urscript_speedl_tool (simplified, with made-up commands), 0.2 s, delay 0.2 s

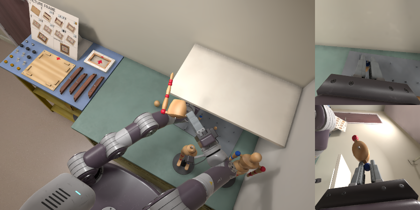R 125 760 327, -49 -15 86, -8 -97 -22, 20. L 246 1191 616, 49 53 69, 81 1 -58, 15. Base. Camera 1284, 0 90 44, 100 0 0

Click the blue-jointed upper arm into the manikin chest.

right: speedl(in_tool([0.000, 0.000, 0.000, 0.00, 0.00, 0.00]), a=5)
right: rq_move(255)
left: speedl(in_tool([0.004, 0.000, -0.005, 0.00, 0.00, 0.00]), a=5)
left: rq_move(255)
set_base([0.000, 0.000, 0.00])
